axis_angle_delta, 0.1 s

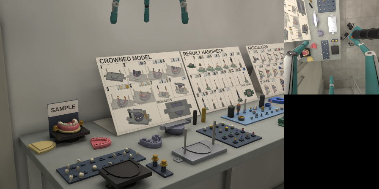R 343 -396 410, -1 0 -100, 0 100 0, 175, tips 0 -96 200, 83 48 200, -83 48 200. Base. Camera 385 390 417, -3 -97 -25, -100 3 1

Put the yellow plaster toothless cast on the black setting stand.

position: -0.2 -0.1 0.0; rotation: 0.57 -0.82 -0.04 0.2
base: 0.6 1.4 1.7
